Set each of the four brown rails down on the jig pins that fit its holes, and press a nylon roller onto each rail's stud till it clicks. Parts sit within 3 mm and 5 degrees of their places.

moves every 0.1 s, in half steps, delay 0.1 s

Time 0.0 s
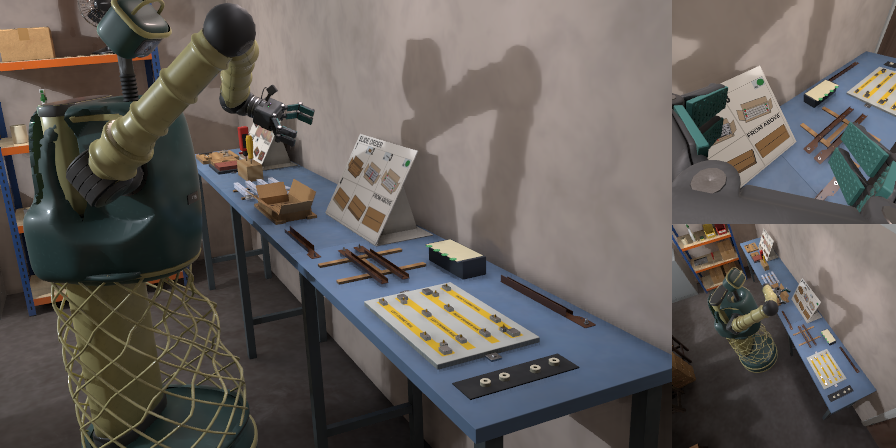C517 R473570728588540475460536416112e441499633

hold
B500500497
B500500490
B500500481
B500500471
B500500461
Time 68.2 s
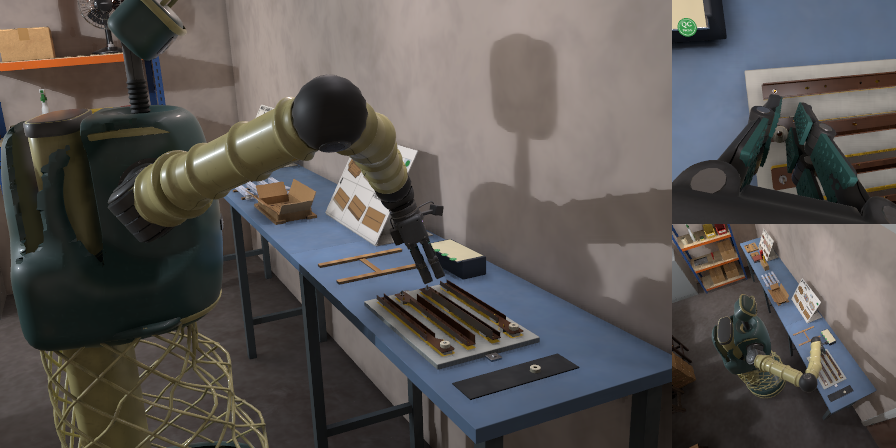C517 R546641609535594500500500400017e497533505

R499512503
R500510500
R500510500
R500510500
R500510500
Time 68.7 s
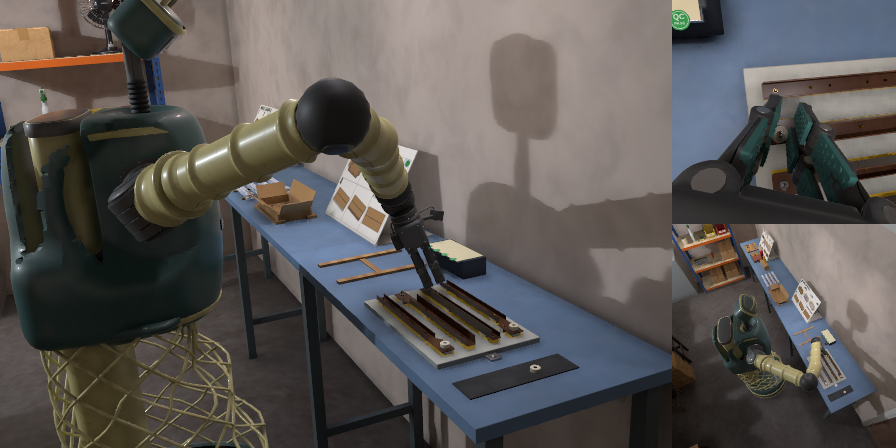C517 R546644609535594500500500400017e498535505

R498510501
R501508502
hold
hold
R500504500
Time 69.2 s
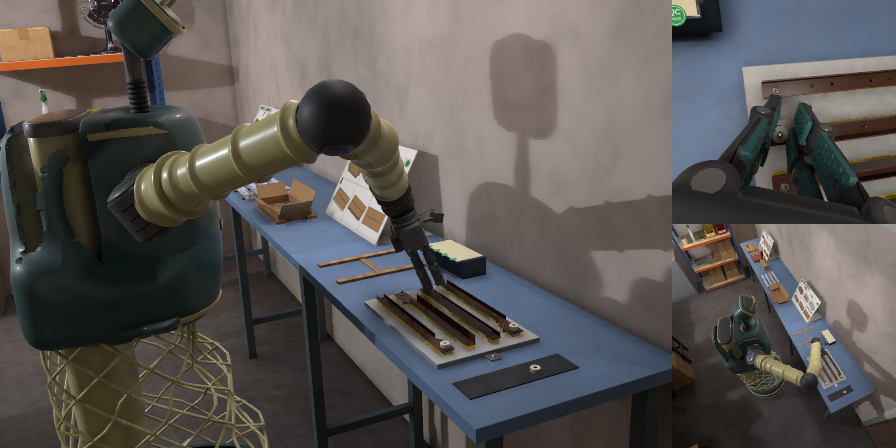C517 R546645609535594500500500400017e498535506

R500500500500500500515
R500500500500500500512
hold
hold
R500492500500500500504
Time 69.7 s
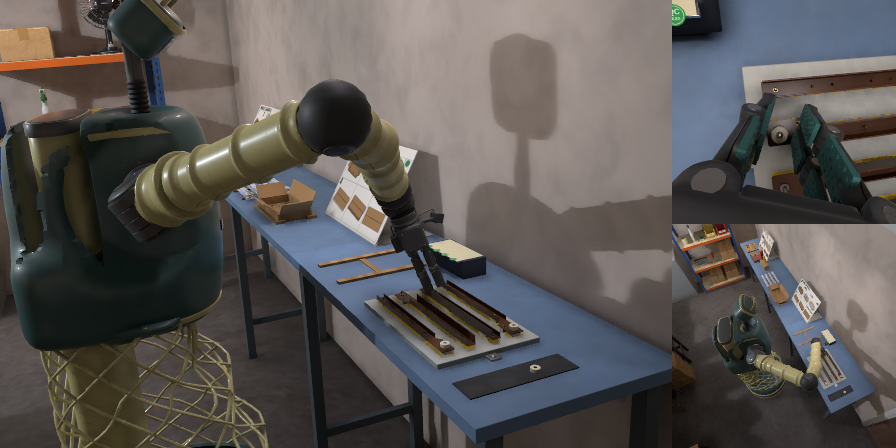C517 R546645609535594500500500400029e498535505

R503466493
R508440483
R517440454500502500500
R532456422500506500500
R544478395500510500500e442524423
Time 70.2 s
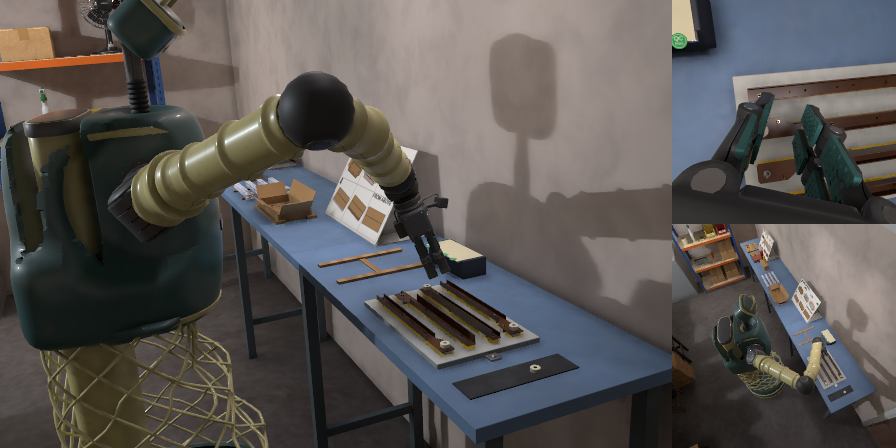C517 R550632599535594500498500400033e488532496

R548494379500512500500e441538422
R549500374499514498500e442540426
R549500374497514499500
R551500373497516499500
R551500373499516498500
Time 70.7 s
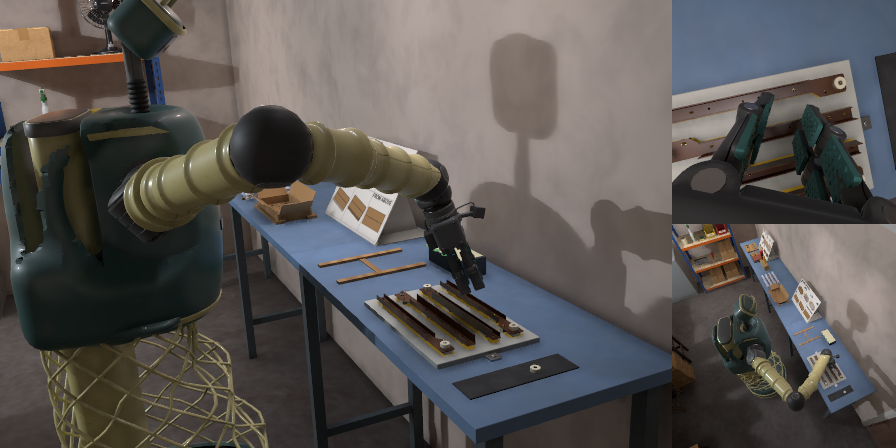C517 R565632561535594495483500401033e473542477

R550500371499516498500
R551498373499516498500
R549500374497516499500
R550502378497512499500
R544510395497508499500
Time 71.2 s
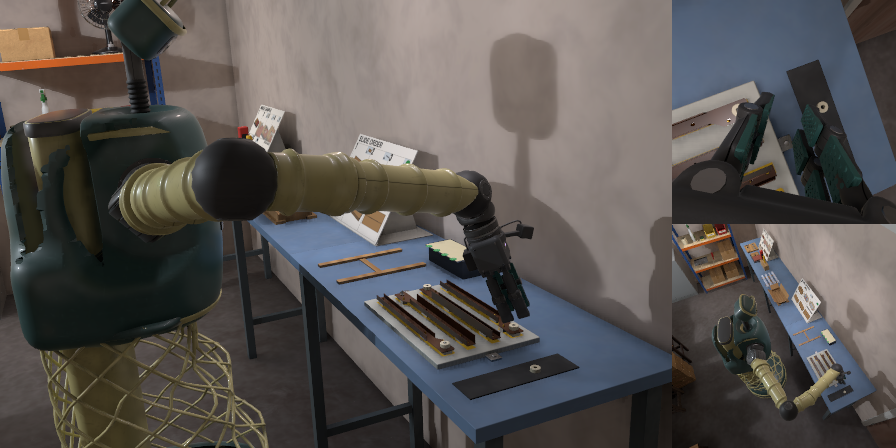C517 R578632529534593491472501404033e462550467

R533522417497506499500e493524490
R520536452499504498500
R510542479
R504526495
R499508503
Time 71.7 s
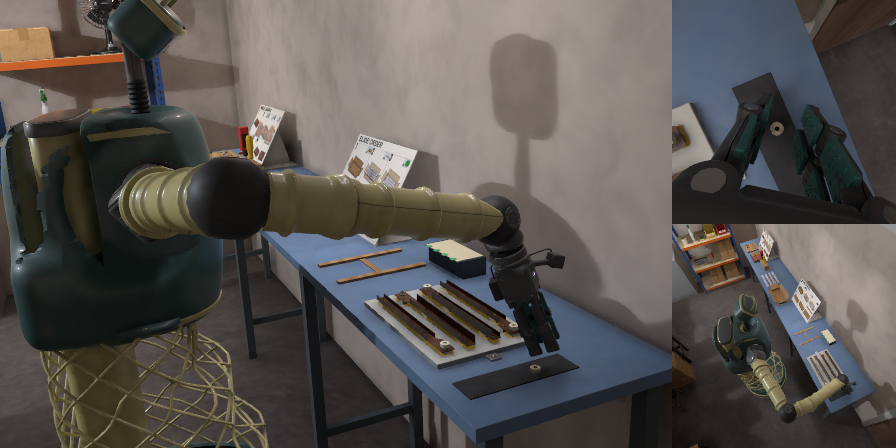C517 R583641516534593489469500405033e462554466

hold
hold
R500520500
R501540502
R499542503
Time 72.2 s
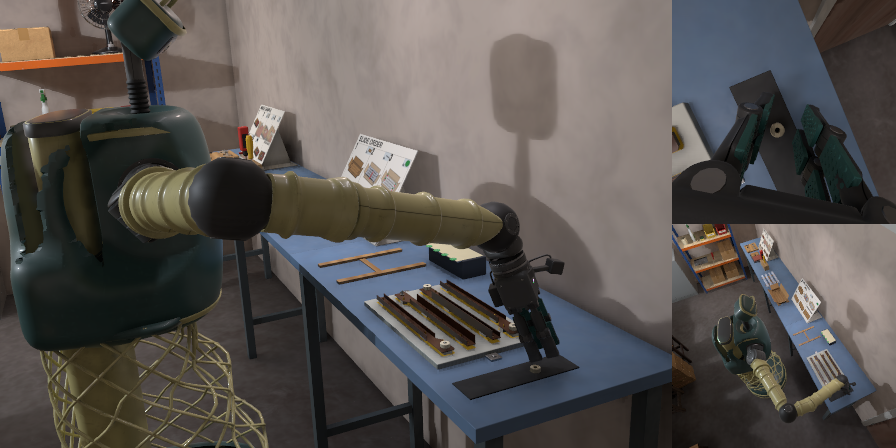C517 R583645516534593489469500405033e463555466

R499530503
R498514501
R498504501
hold
R498500501498502501467
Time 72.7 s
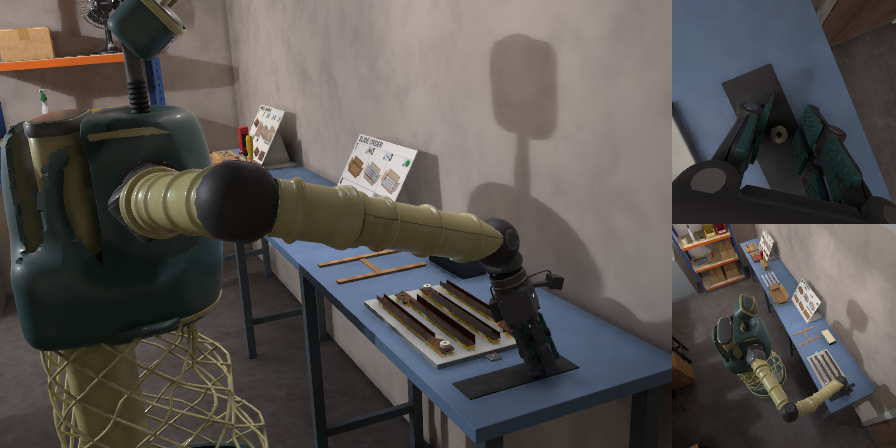C517 R583649516534593489469500405033e464556467

hold
R499498503500500500500
hold
hold
hold
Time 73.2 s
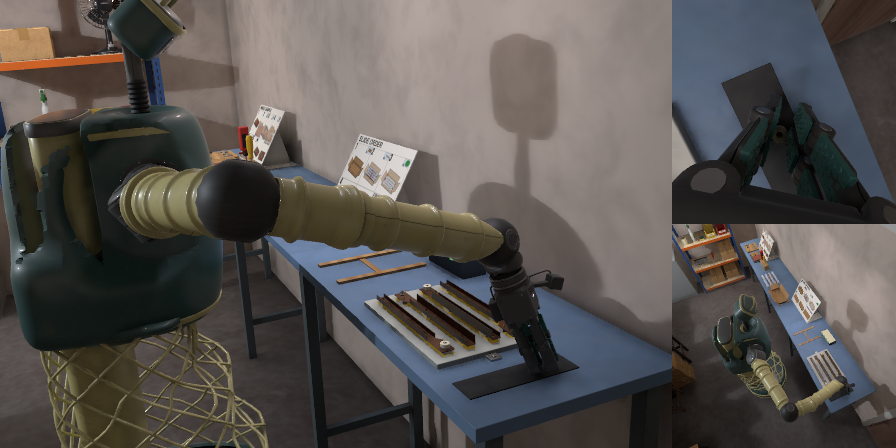C517 R583649516534593489468500405017e464556467

R499470503
R496442505
R484430523
R473436545500502500500
R456460574
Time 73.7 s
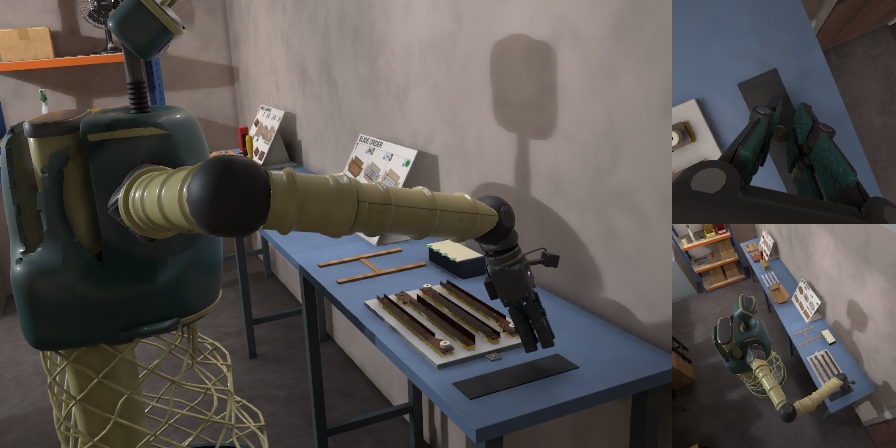C517 R578635523535593488468500405017e461552466

R443484597498502501500
R436496607498504501500
R433498611501504502500e524478520
R433498611501504502500e529476524
R433500611501504502500e537470533
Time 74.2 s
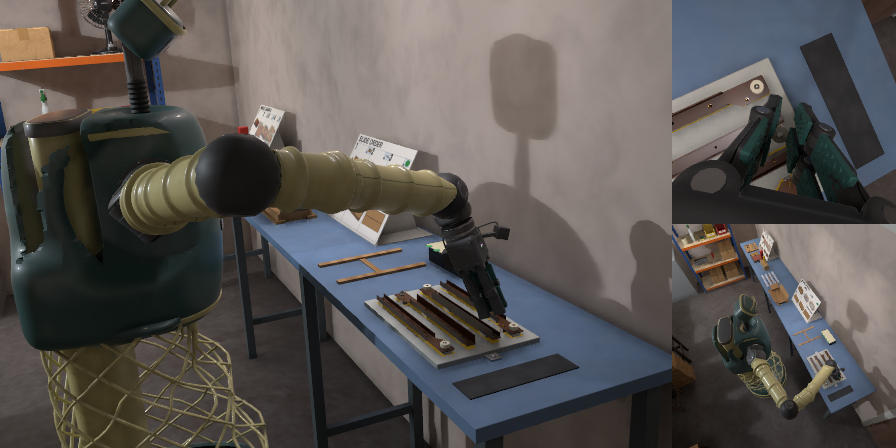C517 R563634550534593487465500406017e466546471

R432502612501504502500e546470541
R432500612501504502500e548462549
R433500611e553462556
R433500611501502502500
R432502610501504502500
